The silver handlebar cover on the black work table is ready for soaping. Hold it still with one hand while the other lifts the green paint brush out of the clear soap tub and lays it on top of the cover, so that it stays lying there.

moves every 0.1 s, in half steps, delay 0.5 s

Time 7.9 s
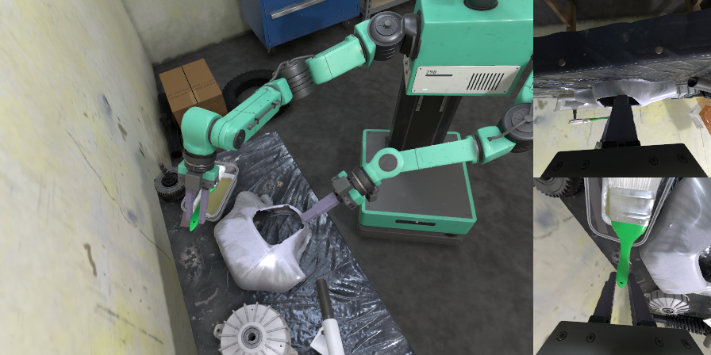C553 R436670347472587460595521478020e500638425 L499687353416544470534500406000e622653382

hold
R502498504
hold
hold
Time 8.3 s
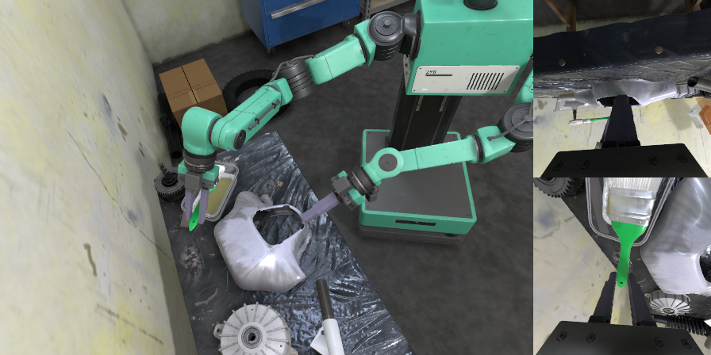C553 R435670347472587460595521478020e500638425 L499687353416544470534500406000e622653383

hold
R516498489500492500500
R532498475501484498500
R551500459501478498500
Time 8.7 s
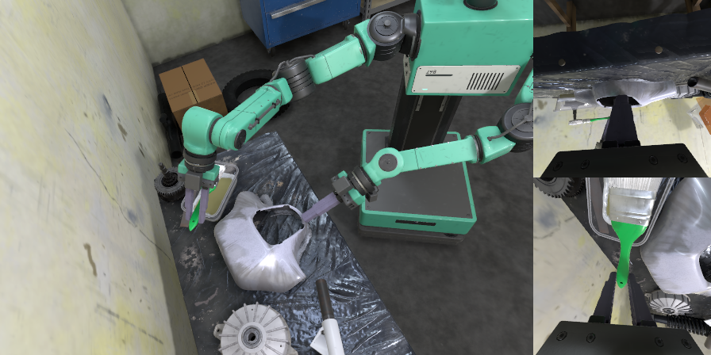C553 R435670348471587460595521478020e500638425 L499687353416544470534500406000e622653383

R564500446500474500500
R571502443502472501500
R572504441503472499500
R572506441501474498500
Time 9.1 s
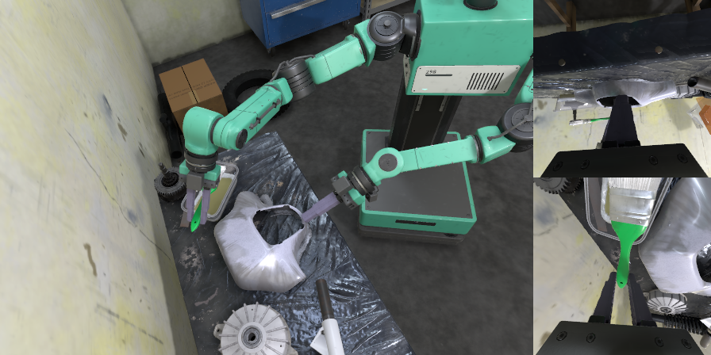C553 R437669346473587459596521482020e500638425 L499687353416544470534500406000e622653382

R572508441500474500500
R571512443500472500500
R570516444500472500500
R555516456500476500500
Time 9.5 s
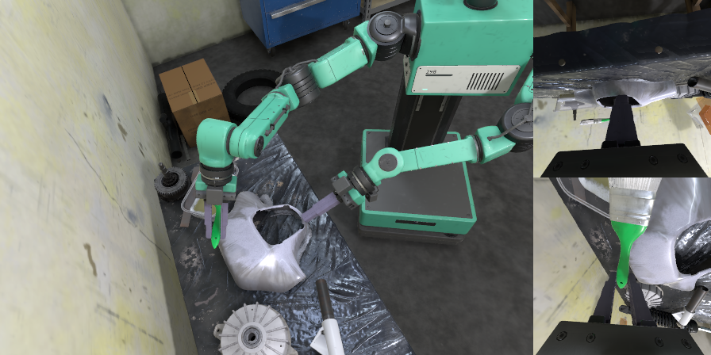C553 R449670336480588456598521498020e502639421 L499687353416544470534500406000e622653383

R537518471500482500500
R519520488500490500500
R508522498
R501516503
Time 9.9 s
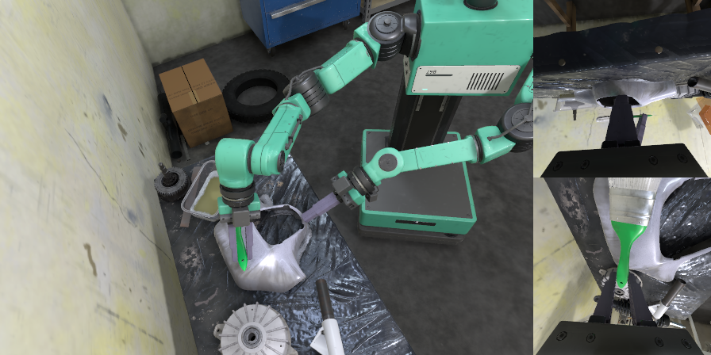C553 R466673321491588453596520521020e507639413 L499687353416544470534500406000e622653383

R499510502
hold
hold
hold
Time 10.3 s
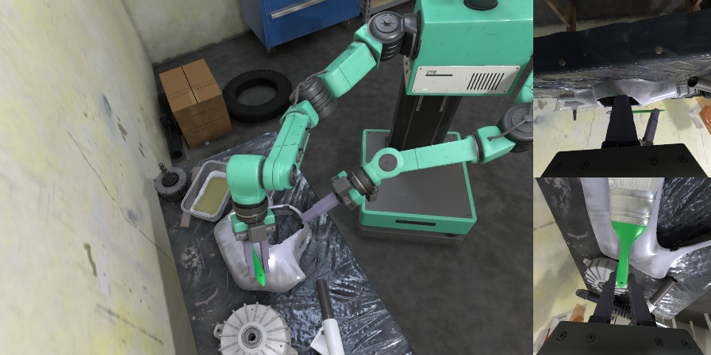C553 R473677316497588453593520532020e510640408 L499687353416544470534500406000e622653383

R501500503500500500515
hold
hold
hold
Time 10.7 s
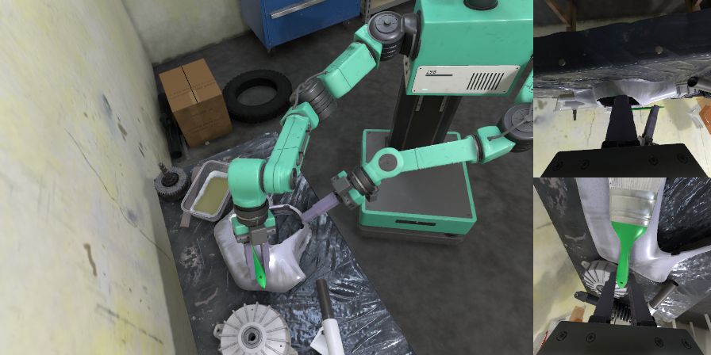C553 R473679316497588453593521532020e511641408 L499687353416544470534500406000e622653383

R502492501
R506480501
R511462505 L503504499
R515442509 L503502499
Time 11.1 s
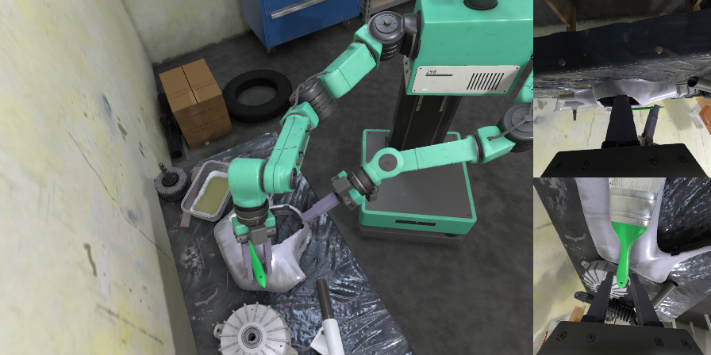C553 R473679316496588453593521532035e510641408 L499687353416544470534500406000e622653383

R521428515500500500540 L503500499
R527422521500500500540e484480514 L503496499
R527430524500500500540 L504490500
R523446524500498500537 L507482504
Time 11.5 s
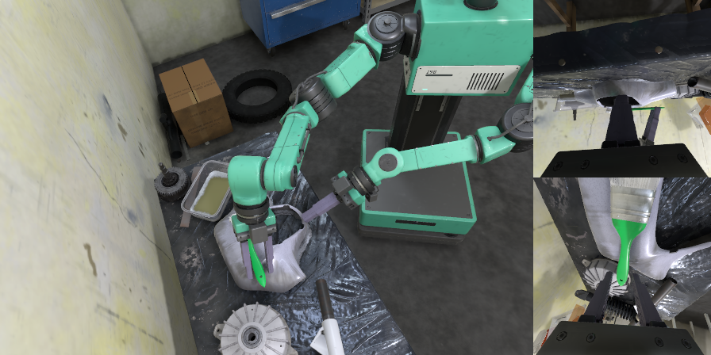C553 R474677316497588453593521532035e510641408 L499687353416544470534500406000e622653383

R517468518 L515464507
R509486508501500498500 L524438510e524460468
L534422514500500500540
L543420517500500500540
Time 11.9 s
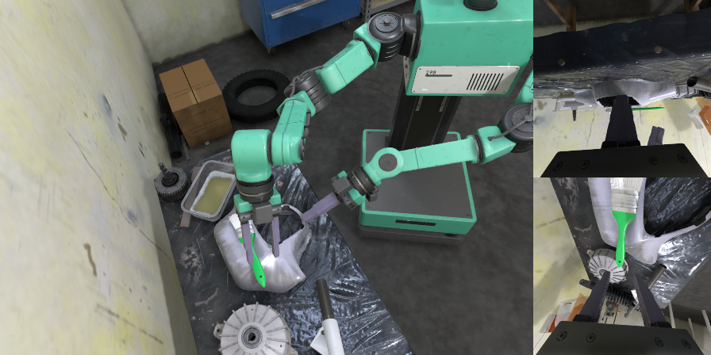C553 R477664319496588453593521531043e508638411 L499687353416545470534500406000e622652382

L542432519500500500540
L536452518500500500540
L523472512500500500540
L511488505
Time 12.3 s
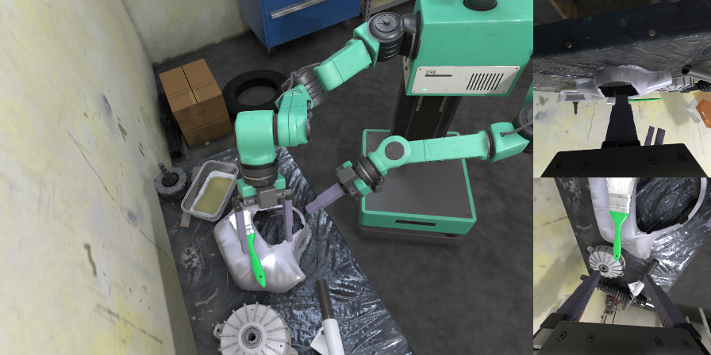C553 R480656322496588453593520532080e506636413 L503677354416545469534499406000e626648378

hold
hold
hold
hold
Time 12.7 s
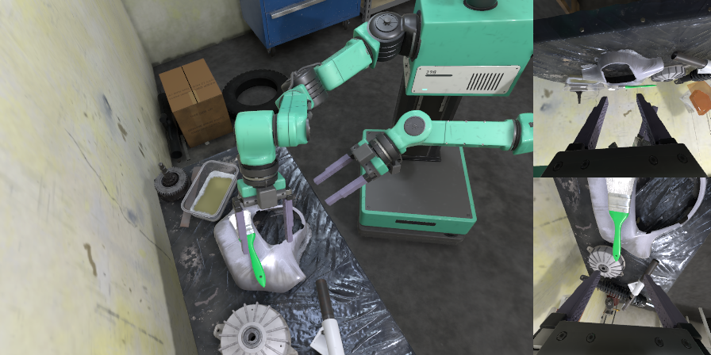C553 R480656322497588453593520532080e506636413 L511665358416545469534499406066e634641372

R503498502
R504498500
hold
R503496502
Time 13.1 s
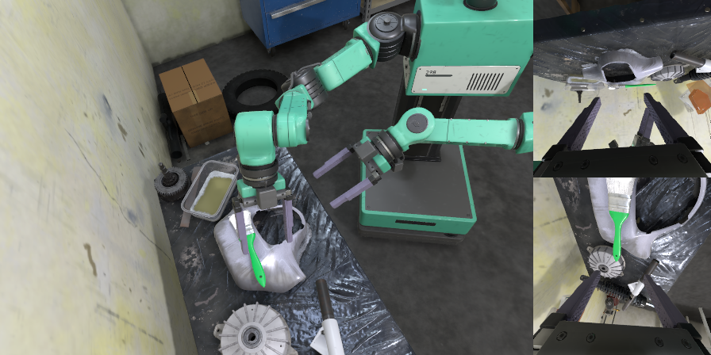C553 R480656322497588453593520532080e506636413 L511664358416545469534499406079e635640371

hold
hold
hold
hold
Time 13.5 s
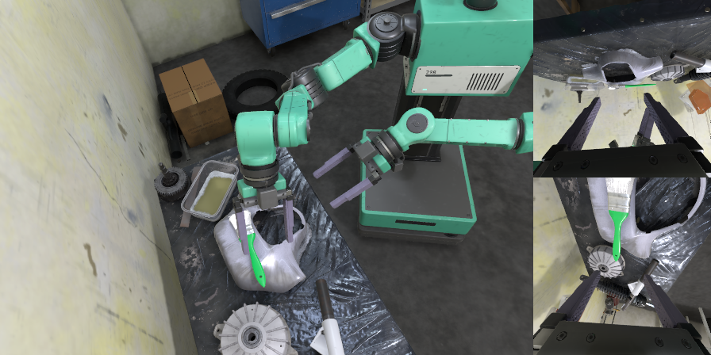C553 R481656322497588453593520532080e506636413 L511664358416545470534499406079e635640371

hold
hold
hold
hold
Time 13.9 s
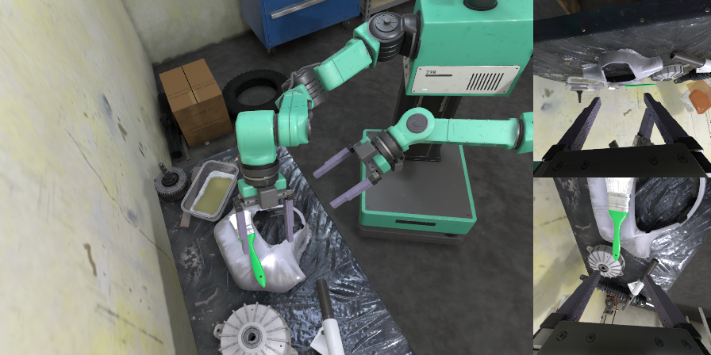C553 R481656322497588453593520532080e506636413 L511664358416545470534499406079e635640371

hold
hold
hold
hold
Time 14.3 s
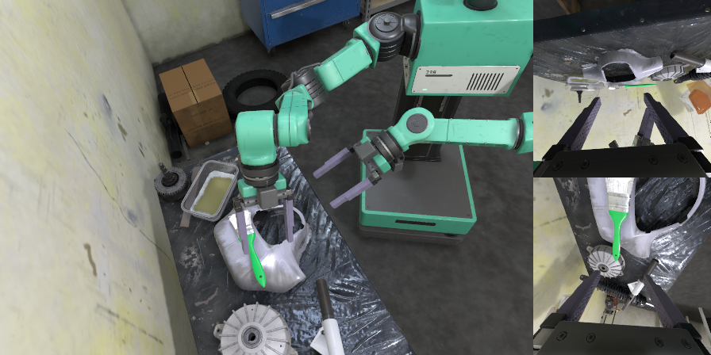C553 R481656322497588453593520532080e506636413 L511664358416545470534499406079e635640371

hold
hold
hold
hold
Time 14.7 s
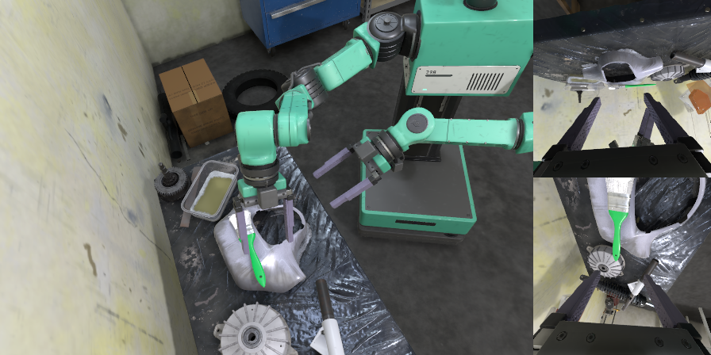C553 R481656322497588453593520532080e506636413 L511664358416545470534499406079e635640371

hold
hold
hold
hold
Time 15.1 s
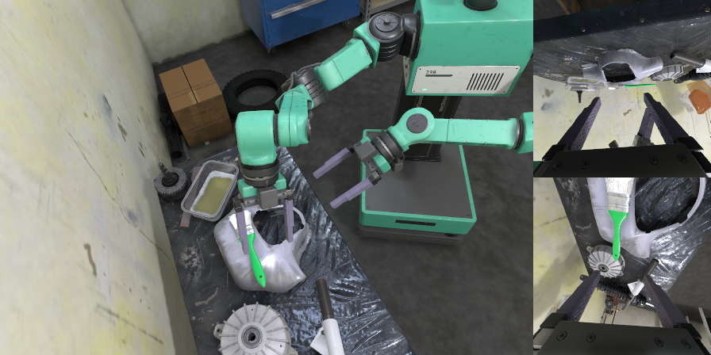C553 R481656322497588453593520532080e506636413 L511664358416545470534499406079e635640371

done
